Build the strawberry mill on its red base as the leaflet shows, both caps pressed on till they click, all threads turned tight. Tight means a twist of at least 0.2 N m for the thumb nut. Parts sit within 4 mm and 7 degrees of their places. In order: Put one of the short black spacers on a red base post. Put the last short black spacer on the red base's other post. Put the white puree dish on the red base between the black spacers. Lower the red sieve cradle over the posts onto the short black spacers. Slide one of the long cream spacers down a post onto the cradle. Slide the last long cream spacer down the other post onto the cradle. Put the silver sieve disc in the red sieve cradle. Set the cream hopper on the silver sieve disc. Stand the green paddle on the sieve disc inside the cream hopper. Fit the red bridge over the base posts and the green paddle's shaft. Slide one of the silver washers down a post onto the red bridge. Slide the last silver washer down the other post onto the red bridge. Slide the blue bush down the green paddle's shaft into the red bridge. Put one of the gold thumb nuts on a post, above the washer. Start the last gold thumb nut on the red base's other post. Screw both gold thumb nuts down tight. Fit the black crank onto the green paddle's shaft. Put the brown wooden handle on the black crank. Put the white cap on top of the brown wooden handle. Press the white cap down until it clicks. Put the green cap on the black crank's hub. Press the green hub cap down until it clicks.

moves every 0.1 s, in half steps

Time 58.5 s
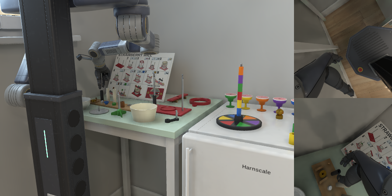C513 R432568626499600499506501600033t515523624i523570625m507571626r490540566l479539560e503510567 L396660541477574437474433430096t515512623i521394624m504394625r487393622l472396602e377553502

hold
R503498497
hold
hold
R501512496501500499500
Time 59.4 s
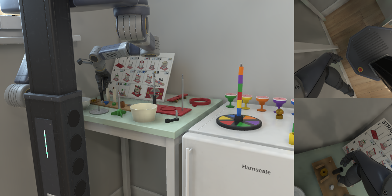C513 R433575625500600500506500600033t515523624i523570625m507571626r490540566l479539560e503513566 L396660541477574437474433430096t515512623i521394624m504394625r487393622l472396602e377553502

R501524499
R500514497
hold
hold
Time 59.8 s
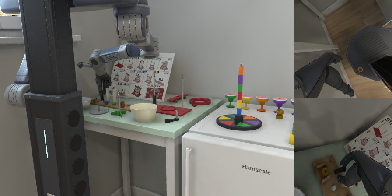C513 R433578626500600500506500600033t515523624i523570625m507571626r490540566l479539560e502514566 L396660541477574437474433430096t515512623i521394624m504394625r487393622l472396602e377553502

hold
Rt500505500i500495500m500494500
hold
Ri500495500m500494500
Rt500504500i500495500m500494500
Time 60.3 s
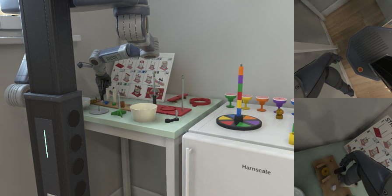C513 R433578625500600500506500600022t515527624i523565625m507564626r490540566l479539560e502514566 L396660541477574437474433430096t515512623i521394624m504394625r487393622l472396602e377553502

Rt500504500i500495500m500494500
Rt500504500i500495500m500494500
Rt500504500i500495500m500494500
Rt500504500i500495500m500494499
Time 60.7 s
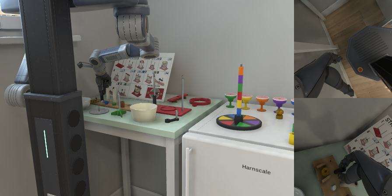C513 R433578626500600500506500600013t515531625i524559626m507558626r490540566l479539560e502514566 L396660541477574437474433430096t515512623i521394624m504394625r487393622l472396602e377553502

Rt500499500i500495500m500499499
Rt500502500i500499500m499497499
Rt501511497i499497499m499494498r500500499l500500499
Rt502519494i499494497m499491496r500500497l501500497
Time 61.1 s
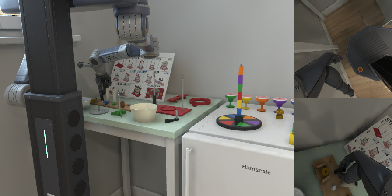C513 R433578625500600500506500600010t515532625i524558626m506556626r490540565l478539559e502514566 L396660541477574437474433430096t515512623i521394624m504394625r487393622l472396602e377553502

R500494497
R501482499t501516495i498491497m500492496r500500497l501500497
R501466499r500500497l501500498
R500450497l500500498
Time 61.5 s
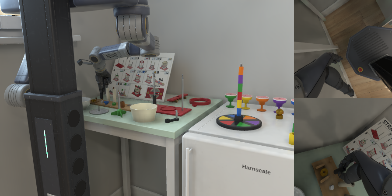C513 R433573625500600500506500600008t515533624i524558626m506556625r490540561l479540556e503513566 L396660541477574437474433430096t515512623i521394624m504394625r487393622l472396602e377553502

R503430497r500500497l500500498e510466507
R507414493499498499500e511456509
R514406489499496499500m499492497r500501497l500501498e525454503
R526406480500494500500t501516495l500501498e537456497
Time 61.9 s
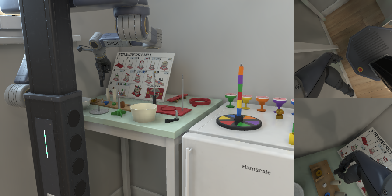C513 R435554624500600500504500600008t515533624i524557626m506556626r490540558l479540553e506504567 L396660541477574437474433430096t515512623i521394624m504394625r487393622l472396602e377553502

R541410473l500501498e550460490
R555420465500496500500t501518494i498489496m500491496r500501499e561466482
R565434458500494500500t502520493i498488495m500490495l500501499e569470474
R571446452500494500500t502521492r499501499l500501499
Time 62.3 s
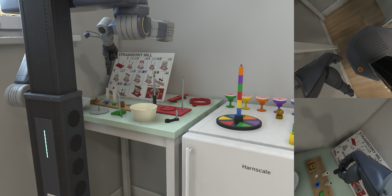C513 R448538616500600501500499600008t515533624i524557625m506555626r490541557l478541552e519496563 L396660541477574437474433430096t515512623i521394624m504394625r487393622l472396602e377553502

R577456450499494499500r499501499
R582466447499494499500
R584474445e584496437
R585480444499496501500e578498428
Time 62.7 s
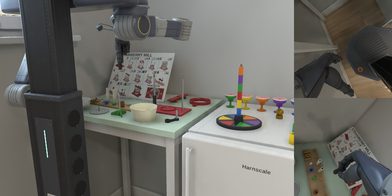C513 R463531606500600501497499600007t515534624i524557625m506556626r490542556l478542551e537494552 L396660541477574437474433430096t515512623i521394624m504394625r487393622l472396602e377553502

R585480447500494500500e576506420
R585482447499494499500e564506417
R584482445499496499500e560508410
R584482445500496500500e553510400 L500500500
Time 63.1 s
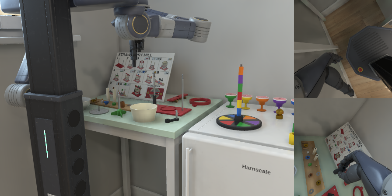C513 R485527593500600501492499600007t515534624i524557625m506556626r490542556l478542551e552496533 L396660541477574437474433430096t515512623i521394624m504394625r487393622l472396602e377553502

R584482445497494500500
R584482445497494500500
R584482445500496500500
R584482445500496500500t502519494r500501499
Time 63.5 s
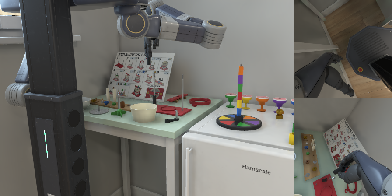C513 R504523581500600501488499599007t515534624i524557625m506556626r490542556l478542551e560501508 L397660541477574437474433430096t515512623i521394624m504394625r487393622l472396602e377553502

R582482447499494499500t502521493i497488495e508522400
R582484447499494499500t502518494i497490496m499491496e499520405
R584486445499496499500t502515495i498491497m499493497r500501500e491524411
R584488445499496499500e485526416
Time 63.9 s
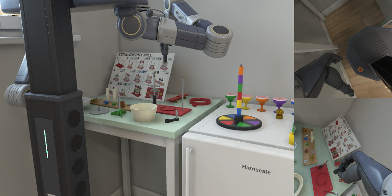C513 R523519569500600500485500599008t515534624i524557626m506556626r490543556l478542551e560507487 L397660541477574437474433430096t515512623i521394624m504394625r487393622l472396602e377553502

R582496447500494500500e478528426
R577506450500494500500i497491496m500492496e475530438
R561518459499496499500
R536530476499496499500
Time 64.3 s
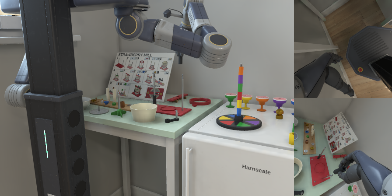C513 R539522559500600500481500598008t515533624i524557625m506555626r490543556l478542551e555514472 L397660541477574437474433430096t515512623i521394624m504394625r487393622l472396602e377553502

R516532490
R503524497m500493497
R497514500
hold
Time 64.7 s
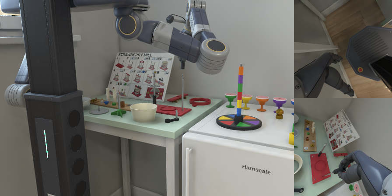C513 R540527559500600500480500598008t515533624i523557625m506556626r490543556l478542551e552518470 L397660541477574437474433430096t515512623i521394624m504394625r487393622l472396602e377553502

hold
hold
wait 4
R494500500
hold
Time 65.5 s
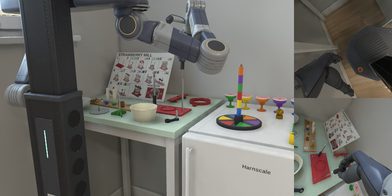C513 R540527559500600500480500598008t515533624i523557625m506556626r490543556l478542551e552518470 L397660541476574437474433430096t515512623i521394624m504394625r487393622l472396602e377553502

hold
hold
R496508501504500496500
R494518503507498490500
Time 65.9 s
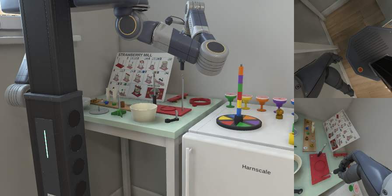C513 R540528559501600501480499598008t515533624i524557625m506556626r490543556l478542551e552519470 L397660541476574437474433430096t515512623i521394624m504394625r487393622l472396602e377553502

R494520500
R496520499503500497500
R497520500
R499518499e492508491
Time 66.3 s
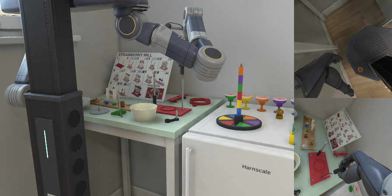C513 R539533559504600504479497598008t515533624i524557625m506556626r490543556l478542551e549524468 L397660541477574437474433430096t515512623i521394624m504394625r487393622l472396602e377553502

R499528499
R499542499500500503500
R499552499497500511500
R500554500496500521500
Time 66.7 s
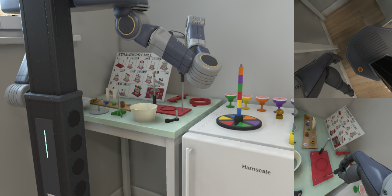C513 R540543559499600503480497598008t515533624i524557625m506556626r490543556l478542551e545529466 L397660541477574437474433430096t515512623i521394624m504394625r487393622l472396602e377553502

R500550500493498530500t502517494i498489496m499491495
R501546499493498532500t503519493m499490495
R501546499494500534500t503521492i498488495m499489494e489518508
R500546500493500532500i497487495e491516508
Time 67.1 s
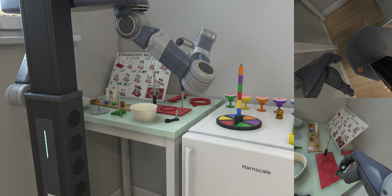C513 R540554560475597498480497598008t514534624i524557625m505556626r490543556l478542551e541535468 L397660541476574437474433430096t515512623i521394624m504394625r487393622l472396602e377553502

R500552500493498530500e490520513
R499562499496498524500t503520493m501488494e484524510
R496566499497500514500
R494566497
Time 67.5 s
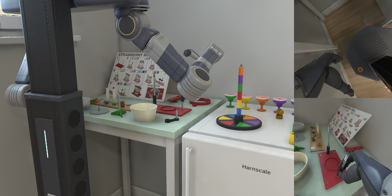C513 R541568560462592495480497598009t513534624i524558626m507558626r490543556l478542551e538540470 L397660541476574437474433430096t515512623i521394624m504394625r487393622l472396602e377554502

R493556499
R493544499
R494534497t507520493i497486494m498487494
R494522497
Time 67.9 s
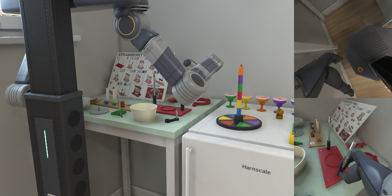C513 R540577560461592495480497598008t511534624i523557626m507557626r490543556l478542551e534544470 L397660541476574437474433430096t515512623i521394624m504394625r487393622l472396602e377553502

R494510497
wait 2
Rt504510497i499493497m500493497
R496500499t500499500i500499500m500499500
Rt500499500i500501500m500502500
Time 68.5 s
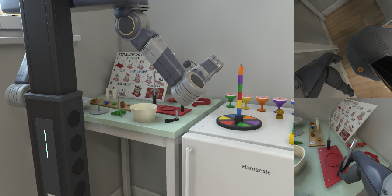C513 R540578560461592495480497598010t511533624i524558626m506557626r490543556l478542551e533545470 L397660541476574437474433430096t515512623i521394624m504394625r487393622l472396602e377554502

Rt500498500i500503500m500503500
Rt501497500i499504500m500504500
Rt502492500i500509500m500510500r500499502l500499501
Rt502490500i500510500m500512499r500496504l501497503
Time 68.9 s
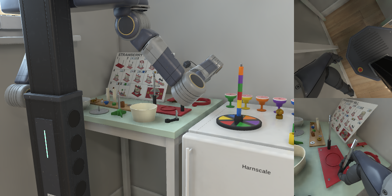C513 R540578560461592495480497598019t512529624i523563626m506563626r490543556l478542551e533545470 L397660541477574437474433430096t515512623i521394624m504394625r487393622l472396602e377554502

Rt502494500m500509499r500499505l500499504
Rt502498500m500504499r500499503l500499503
Rr500501504l500501504
hold
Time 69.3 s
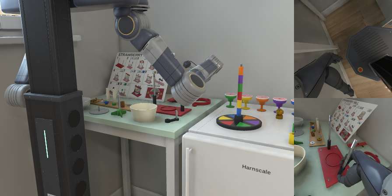C513 R540578560461592495480497598033t514523624i523571626m506571625r490541561l478540556e533545470 L397660541477574437474433430096t515512623i521394624m504394625r487393622l472396602e377554502

Rm500499500r500501503
R501490499r500500502l500500501
R508474500
R513462502r500499501e525476503
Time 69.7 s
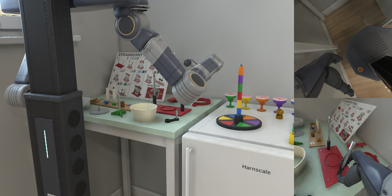C513 R541575560461592495480497598033t515523624i523571626m506571625r490541565l478540558e534544470 L397660541477574437474433430096t515512623i521394624m504394625r487393622l472396602e377553502

R517454503r500499501l501499501
R517454503
R516458502
R508468500r500500501l500500501
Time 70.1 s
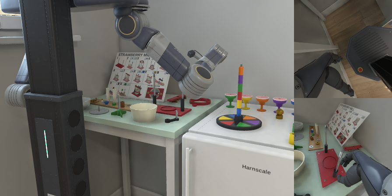C513 R545567560461592495480497598033t515523624i523571626m506571625r490540566l479539559e540539471 L397660541476574437474433430096t515512623i521394624m504394625r487393622l472396602e377553502

hold
R499496499
hold
hold
Rt500498501i500503500m500501500
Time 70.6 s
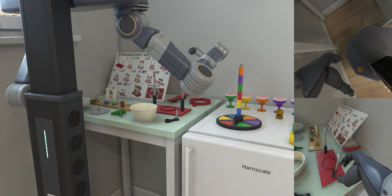C513 R546564560461592495480497598033t515523624i523571626m506571625r490540566l478539560e541538472 L397660541477574437474433430096t515512623i521394624m504394625r487393622l472396602e377553502

Rt500485502i501519499m500511501r500499505l501499501
Rt500464498i500534495m500531498r498509529l501499516
R497498500t500451486i498547485m499546490r496543547l497520540
Rt500458481i497540482m498542486r494580534l492563538
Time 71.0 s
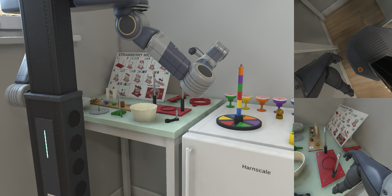C513 R546564560461592495480497598096t515480619i523613617m505609620r487563609l478547591e541538472 L397660541476574437474433430096t515512623i521394624m504394625r487393622l472396602e377553502

Rt499475484m498530485r496574511l489583507
Rt500491492r502548490l493563484
Rt501497497i500503498r503519491l498528481
Rr503509495l501508491
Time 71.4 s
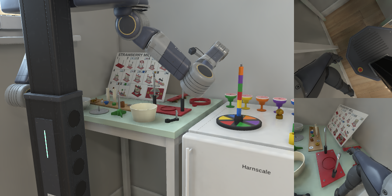C513 R546564560461592495480497598096t515464607i521629607m504630608r487628606l469623586e541538472 L397660541476574437474433430096t515512623i521394624m504394625r487393622l472396602e377553502

R497482500t500506506i500492507m500491508r501495506l503496504
R494450500500500497500t500509508i500495505m500495504r500495504l502497503
R482428507500498494500t500506504i500496502m500498500r500494504l501497503e527468502
R460420517501498493500t500499499i500497502m500496502r500496503l500497503e530466507
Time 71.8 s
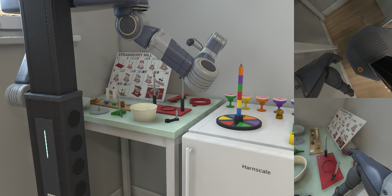C513 R543553562464593495479498598096t515471613i521624612m504625612r488624610l472617592e544534472 L397660541476574437474433430096t515512623i521394624m504394625r487393622l472396602e377553502

R436430529501500493500t500500501i500496504m500496504r500496504e524474516
R418452539500502492500i500498503m500497504e520484526
R408474543501500493500t500503502i500496503m500497503e517492534
R403490545501500493500t500503502m500497502r500499500
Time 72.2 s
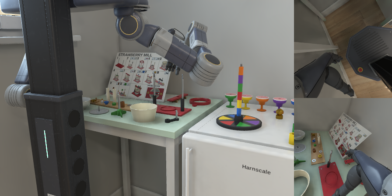C513 R528544569469595495479498598096t515472614i521621615m504621616r488620614l472615594e549530477 L397660541477574437474433430096t515512623i521394624m504394625r487393622l472396602e377554502

R403500545501500493500t500504502i500495503m500497501
R403508545501500493500t500515506i500490504m500494501l500501499
R402512543501500493500t500503501i500499501m500499501e509498564
R401514542501500493500t500498498i500504498m500502500e508496571
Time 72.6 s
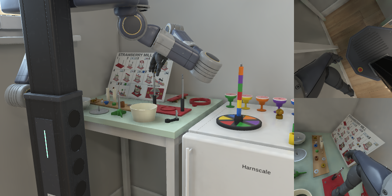C513 R504546580475597495479499598096t515481618i521614619m504617618r488619614l472615594e551529491 L397660541476574437474433430096t515512623i521394624m504394625r487393622l472396602e377553502

R401514536504500493500t500493497e499498576
R399514532504500493500e494500582
R398514528501502493500e487498592
R397514523501502493500e478498597
